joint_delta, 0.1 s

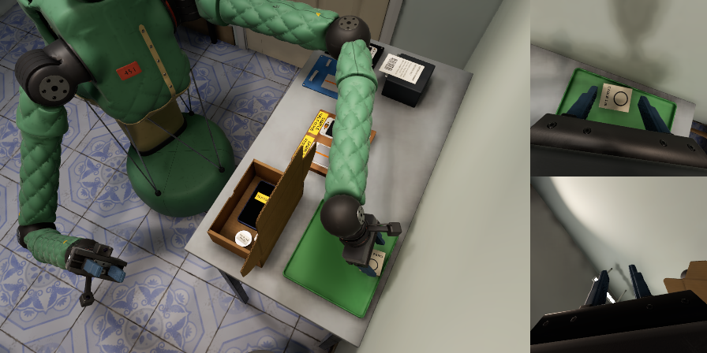R joints 12 40 4 128 -57 -6 31, 700 -384 238, 69 25 68, 53 48 -71, 36. L joints 96 23 -93 75 -115 85 81, 1018 90 60, 45 23 -86, 46 -89 0, 72. Torso joints 458. Base. Camera 1064 -232 996, -37 26 -89, 66 75 -6

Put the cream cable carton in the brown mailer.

L493500498500495494503500 B500500500
